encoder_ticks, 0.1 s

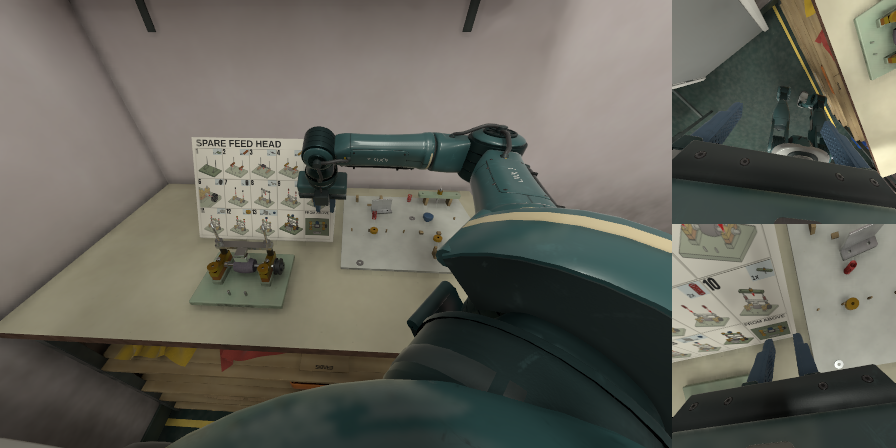R joints 90 67 -90 111 -112 89 90, 479 -367 976, 28 -27 -92, -71 -70 -1, 26. L joints 136 50 -98 122 129 -98 72, 305 177 1165, 0 0 -100, 0 -100 0, 110. Torso joints 393. Base. Head -42 40. Camera 92 -57 1330, 57 -51 -64, -67 -74 0
3076,2806,1020,3306,769,3062,3067,26,3594,2620,931,3436,3519,936,2873,110,393,0,0,2048,1569,2502

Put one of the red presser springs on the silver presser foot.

3040,2890,1015,3293,739,2994,2996,26,3595,2620,931,3436,3518,936,2873,110,393,0,0,2048,1571,2503
